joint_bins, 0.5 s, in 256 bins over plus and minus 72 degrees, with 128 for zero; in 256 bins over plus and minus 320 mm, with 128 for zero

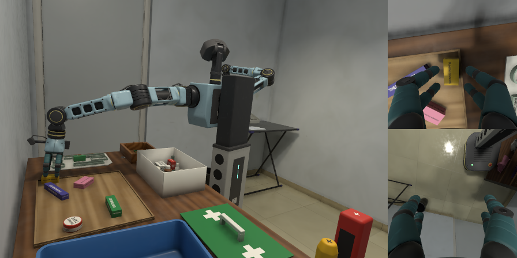R joints 44 133 -22 127 -49 94 104, 262 -393 328, 0 0 -100, 0 100 0, 112, tips 19 -66 131, 19 66 131, -19 66 131, -19 -66 131. L joints 83 102 -109 48 -72 65 -80, 183 794 54, 5 11 -99, 92 -40 0, 46, tips 18 31 131, 19 -31 131, -19 -31 131, -19 31 131. Torso joints 654. Base. Camera -815 1097 439, 66 -73 -19, -73 -68 8

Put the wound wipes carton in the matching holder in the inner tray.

128 128 128 128 128 128 128 255 128 128 128 128 128 128 128 128 128 128 128 128 127 126 122 127 134 123 125 73 128 124 128 128 131 128 128 131 128 128 125 128 128 128 128 128
